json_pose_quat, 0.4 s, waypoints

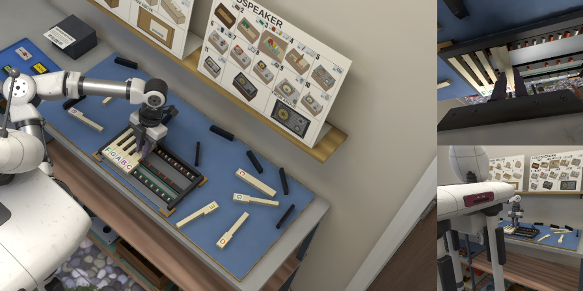R 594 23 59, -28 0 -96, 1 -100 0, 16. Base. Camera -78 -715 1480, 48 33 -81, 65 -76 7
{"arm": {"position": [0.594, 0.023, 0.059], "rotation": [0.001, -0.990, -0.004, 0.141], "gripper": 0.016}, "base": [0.000, 0.000, 0.000]}

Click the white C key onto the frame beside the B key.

{"arm": {"position": [0.593, 0.009, 0.056], "rotation": [-0.001, -0.990, -0.004, 0.141]}}
